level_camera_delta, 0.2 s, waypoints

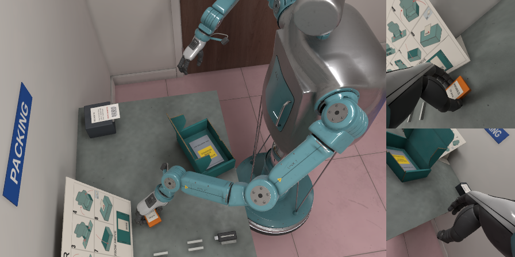R -26 1069 1010, -4 100 4, -78 -1 -62, 57, tips 15 11 125, 21 83 125, 4 83 125. L -174 1196 420, 1 100 -5, 87 1 50, 43, tips 15 -19 124, 21 -77 125, 4 -77 125. Base. Camera 1211, -2 84 55, 100 2 0

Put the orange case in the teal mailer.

R500500500500500500501t500500500i500500500m500500500 L500481500500500500485t500488498i500508499m500506499 B500500500
